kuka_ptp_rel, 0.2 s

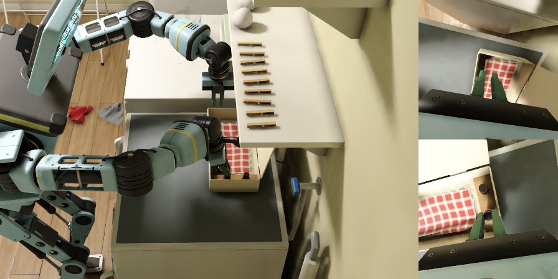R joints 124 14 -110 73 -94 66 -117, 648 -74 88, 34 0 -94, -1 -100 0, 17. L joints 126 26 -107 67 -76 83 -53, 627 209 127, 1 0 -100, 100 -1 1, 15. Torso joints 426. Base. Camera 539 -1135 1359, 3 68 -73, 100 -3 2

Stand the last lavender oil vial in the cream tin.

R: PTP_REL {A1 -0.46, A2 -0.08, A3 -0.19, A4 -0.11, A5 -0.35, A6 -0.39, A7 0.16}
R: GRIP(9.6)
L: PTP_REL {A1 -0.02, A2 -0.03, A3 0.00, A4 -0.07, A5 0.01, A6 0.01, A7 -0.04}
